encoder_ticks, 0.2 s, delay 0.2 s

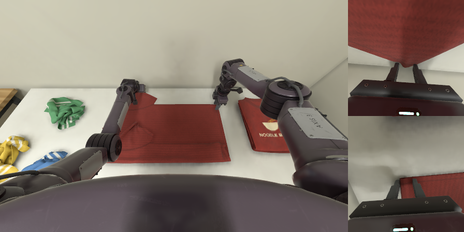R joints 73 19 -98 30 -69 3 13, 618 -270 815, 0 0 -100, -100 0 0, 35. L joints 36 2 -1 47 -3 -46 3, 743 232 818, 59 -1 -81, 0 100 -1, 38. Torso joints 786. Base. Head 0 58. Camera 125 0 1482, 53 0 -85, 0 -100 0
2881,2261,934,2394,1258,2083,2200,35,2454,2068,2037,2583,2012,1522,2085,38,786,0,0,2048,2048,2708

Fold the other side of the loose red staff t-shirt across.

2879,2269,938,2410,1258,2077,2206,26,2458,2069,2032,2574,2016,1523,2083,30,785,0,0,2048,2047,2708
